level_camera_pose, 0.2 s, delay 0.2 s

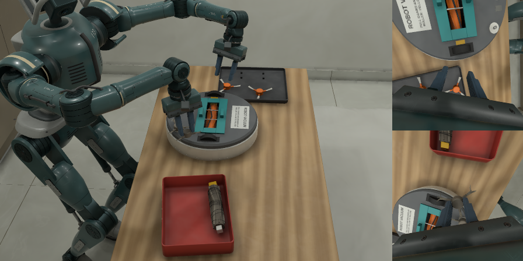R -55 900 1152, 10 99 -7, -90 6 -42, 26. L 79 910 1488, -21 96 -17, -86 -11 50, 46. Base. Camera 1036, -2 62 79, 100 3 0
R486725538510599493410506458026 L520728622479596483414489550046 B500500500

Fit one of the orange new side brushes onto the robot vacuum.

R488726513514599490410509458000 L522732636490599495428496570046
